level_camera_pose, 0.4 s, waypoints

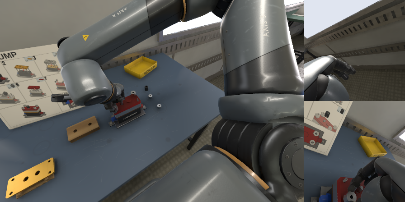R -142 343 279, 1 100 -1, 0 1 100, 6, tips 16 30 123, 25 61 124, 6 45 64, -13 42 57. L -620 274 -150, -1 100 0, 97 1 -23, 96, tips 17 13 122, 29 -106 123, 6 -107 125, -18 -107 121. Base. Camera 1285, 0 74 67, 100 0 0
R464586320501600499500501600006t500500500i500500500m500500500r500500500 L345569212499600500597501477096t500500500i500500500m500500500r500500500 B500500500

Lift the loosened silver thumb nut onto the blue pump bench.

R464586320500600500422501562000t505522493i498480491r500501500 L345568213499600500597501477096
